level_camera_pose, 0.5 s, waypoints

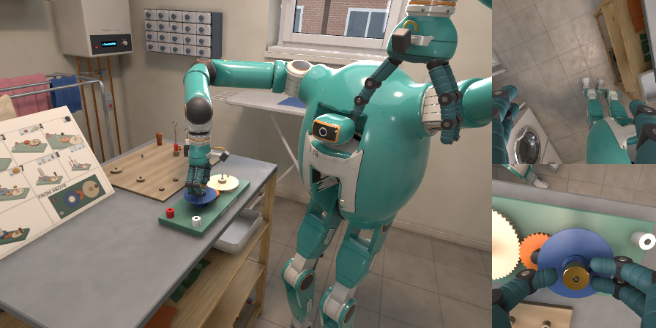R -106 464 804, 2 100 -1, -22 -1 -98, 33, tips 0 -26 130, 12 25 131, -12 25 131. L 250 135 483, 0 100 0, -65 0 76, 126, tips 0 75 145, 12 -74 147, -12 -74 147. Base. Camera 540, 2 42 91, 100 -5 0
R473616451502600499478499402033t500500500i500500500m500500500 L562534371500600500435500576126t500500500i500500500m500500500 B500500500

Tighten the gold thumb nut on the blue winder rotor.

R473616451502600499576498435033i500501500
